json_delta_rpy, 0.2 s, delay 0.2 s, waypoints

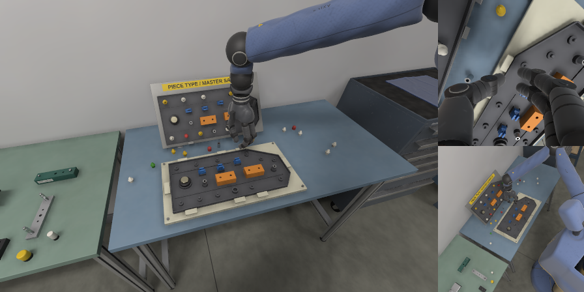R 727 -107 72, -6 -4 -100, -77 -64 8, 19, tips 0 -21 177, 15 20 178, -15 20 178. Head -2 43. Camera 140 -7 595, 73 -2 -69, -3 -100 0

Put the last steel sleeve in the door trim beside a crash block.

{"arm": {"position": {"x": 33.6, "y": 44.6, "z": -0.4}, "rotation": {"roll": 0.0, "pitch": -0.4, "yaw": 7.5}, "thumb": {"thumb_x": 0.0, "thumb_y": -0.1, "thumb_z": 0.0}, "index": {"index_x": 0.0, "index_y": 0.1, "index_z": -0.1}, "middle": {"middle_x": 0.0, "middle_y": 0.1, "middle_z": -0.1}}}
